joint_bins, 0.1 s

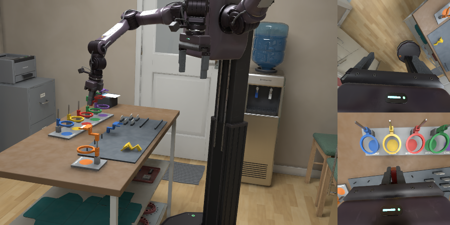R joints 75 64 -104 89 -58 -16 -18, 479 -405 166, 13 -13 -98, -74 -67 -1, 13. L joints -17 127 16 112 -72 31 128, 423 374 459, 0 0 -100, 0 -100 0, 110. Torso joints 925. Base. Camera 1132 1329 661, -53 -80 -28, -84 53 5

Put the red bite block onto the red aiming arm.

130 133 130 119 126 135 118 1 128 128 128 128 128 128 128 255 128 128 128 128
